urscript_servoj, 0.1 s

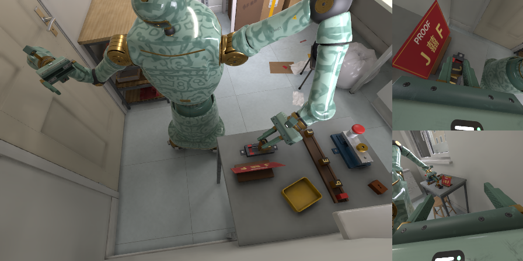R joints 5 47 68 129 -72 96 -60, 358 -344 299, 49 87 -7, 87 -49 6, 110. L joints 0 137 -33 115 -132 -57 58, 454 365 89, 30 -70 -65, -91 -41 2, 23. Torso joints 146. Base. Camera 784 205 732, -49 -14 -86, -11 99 -9
servoj([0.0959, 0.8216, 1.1791, 2.2539, -1.2576, 1.6803, -1.0512]) # right
rq_move(0) # right
servoj([0.0044, 2.3968, -0.5783, 2.0070, -2.3119, -1.0003, 1.0198]) # left
rq_move(201) # left
set_torso([0.146])
set_base([0.000, 0.000, 0.0000])

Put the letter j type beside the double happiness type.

servoj([0.0958, 0.8208, 1.1800, 2.2538, -1.2569, 1.6814, -1.0519]) # right
servoj([-0.0685, 2.4084, -0.4862, 1.9743, -2.3604, -1.0716, 1.0240]) # left
rq_move(224) # left
set_base([0.000, 0.000, -0.0001])
